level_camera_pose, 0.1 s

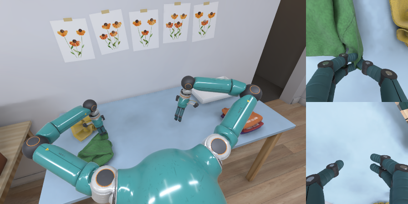R 125 663 728, -12 99 5, -45 -1 -89, 54, tips 0 -36 146, 12 35 146, -12 35 147. L -365 753 707, 3 99 12, -42 -9 90, 0, tips 0 6 143, 12 -6 144, -12 -6 145. Base. Camera 843, -4 60 80, 100 6 0
R531666432488599505455499411054t500500500i500500500m500500500 L409688427503599512458491590000t500500500i500500500m500500500 B500500500

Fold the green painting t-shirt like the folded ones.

R532666431483598506456498410058t500499500i500501500m500502500 L411679427503599516459487590000t500474482i500519490m500521489
